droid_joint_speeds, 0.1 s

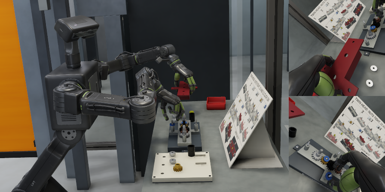R joints 85 19 -79 117 52 -102 89, 436 2 102, 0 1 -100, 100 1 0, 31, tips 15 24 124, 24 70 125, 6 70 125, -10 40 66, -22 39 59. L joints 77 72 -63 104 90 -69 -1, 487 317 132, -1 0 -100, -84 54 1, 62, tips 15 -10 124, 23 -92 125, 7 -83 125, -10 -43 56, -22 -42 51. Torso joints 392. Base. Camera 525 -1689 703, -12 95 -28, 99 10 -7

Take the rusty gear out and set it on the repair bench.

[0.00, 0.28, 0.07, -0.30, -0.01, 0.31, -0.49, 0.70, 0.000, -0.010, 0.000, 0.000, 0.000, 0.000, 0.000, -0.011, 0.000, 0.000, 0.000, 0.000, 0.000, 0.000, 0.000, 0.00, -0.01, 0.00, -0.01, 0.00, 0.00, 0.00, 0.51, 0.000, 0.000, 0.000, 0.000, 0.000, 0.000, 0.000, 0.000, 0.000, 0.000, 0.000, 0.000, 0.000, 0.000, 0.000, 0.000, 0.000, 0.000, 0.00]
